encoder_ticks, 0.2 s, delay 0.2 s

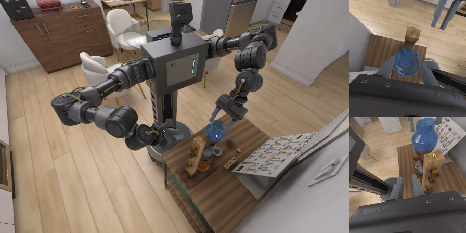R joints 110 62 -96 106 -51 48 -116, 484 -247 379, -7 80 -60, 100 8 0, 24. L joints 122 1 -101 75 -58 36 -86, 552 -90 420, 3 -45 -89, -100 -8 0, 67. Torso joints 715. Base. Camera 795 -466 953, -54 34 -77, 52 86 2
3296,2755,953,3252,1463,2596,723,24,3434,2064,901,2899,1393,2458,1067,67,715,0,0,2048

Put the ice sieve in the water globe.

3296,2756,953,3254,1464,2595,724,24,3475,2073,888,2889,1363,2509,1045,67,715,0,0,2048
